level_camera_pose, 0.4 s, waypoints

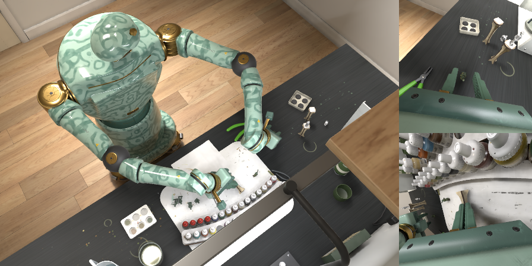R 110 1171 391, 63 75 21, -59 64 -50, 2. L 278 1154 607, 50 68 53, 73 0 -68, 36. Camera 1950, -1 89 46, 100 1 0
R527793348563575521441564450002 L570789402550568553573500432036

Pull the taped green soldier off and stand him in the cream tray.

R527793348563575521441564450000 L570788402554562557572501430036
